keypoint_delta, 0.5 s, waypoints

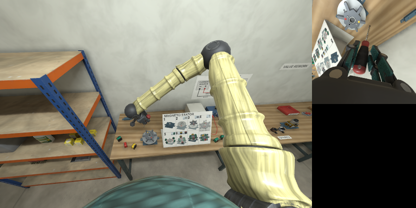R -83 621 521, 23 86 45, -55 -27 79, 33. Base. Camera 883, 0 66 75, 100 0 0

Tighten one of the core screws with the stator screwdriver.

R491524505526478513554508457 B500500500
